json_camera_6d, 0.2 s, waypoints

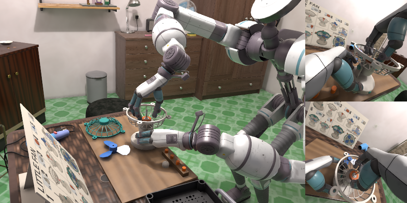R -24 52 1051, -6 91 42, -95 7 -30, 44, tips 21 25 153, 33 90 154, 9 91 154. L -8 149 1051, -45 18 87, 89 4 45, 71, tips 19 -11 154, 30 -112 155, 8 -93 153. Base. Camera 1338, 5 -91 -40
{"right": {"position": [-0.024, 0.052, 1.051], "rotation": [0.297, 0.417, -0.859, -0.953, 0.070, -0.296], "gripper": 0.044, "thumb": [0.021, 0.025, 0.153], "index": [0.033, 0.090, 0.154], "middle": [0.009, 0.091, 0.154]}, "left": {"position": [-0.008, 0.149, 1.051], "rotation": [-0.049, -0.982, 0.180, 0.892, 0.038, 0.450], "gripper": 0.071, "thumb": [0.019, -0.011, 0.154], "index": [0.030, -0.112, 0.155], "middle": [0.008, -0.093, 0.153]}, "base": [0.000, 0.000, 0.000]}

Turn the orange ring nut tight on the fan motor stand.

{"right": {"position": [-0.025, 0.052, 1.052], "rotation": [0.660, 0.341, -0.669, -0.749, 0.227, -0.622], "gripper": 0.045, "thumb": [0.021, 0.025, 0.153], "index": [0.033, 0.090, 0.154], "middle": [0.009, 0.091, 0.154]}, "left": {"position": [-0.008, 0.151, 1.052], "rotation": [-0.053, -0.982, 0.179, 0.895, 0.033, 0.446], "gripper": 0.071, "thumb": [0.020, -0.011, 0.154], "index": [0.030, -0.112, 0.154], "middle": [0.007, -0.093, 0.154]}, "base": [0.000, 0.000, 0.000]}
